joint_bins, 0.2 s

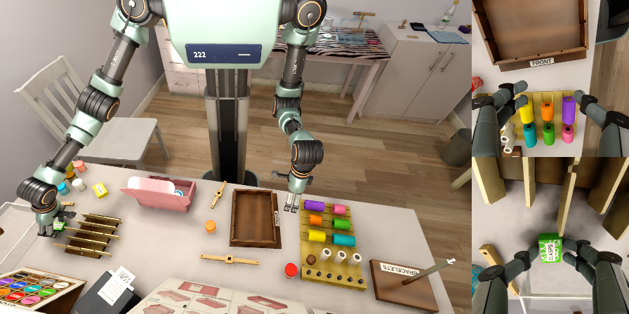R joints 22 32 43 13 -65 -16, 455 -616 21, -1 -31 -95, 100 -3 0, 34, tips 0 -26 146, 12 26 147, -12 26 146. L joints -1 -2 109 -2 -107 -16, 406 230 126, 0 0 -100, -97 26 0, 66, tips 0 42 146, 12 -41 146, -12 -41 146. Torso joints 805. Base. Camera 836 29 817, -67 1 -74, 1 100 1

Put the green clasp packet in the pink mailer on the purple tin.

128 128 128 128 128 128 52 128 131 128 128 125 128 128 125 128 128 128 128 128 128 128 134 128 128 128 128 128 128 128 128 128 128 128 128 128
